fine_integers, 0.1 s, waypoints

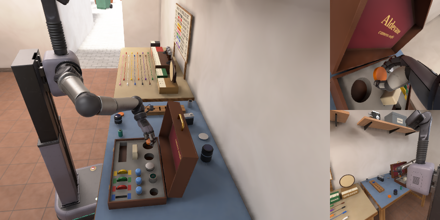R 391 -395 94, 6 -14 -99, 15 -98 14, 34, tips 13 16 104, 20 63 105, 5 62 105, -8 36 47. Base. Camera 153 -1141 803, 32 77 -56, 93 -36 4
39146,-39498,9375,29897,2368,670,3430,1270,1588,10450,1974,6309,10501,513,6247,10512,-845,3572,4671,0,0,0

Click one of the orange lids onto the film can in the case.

36679,-48429,9724,29115,3168,961,1979,1384,3312,10084,1879,5468,10336,506,5389,10294,-841,3480,4748,24,-44,10
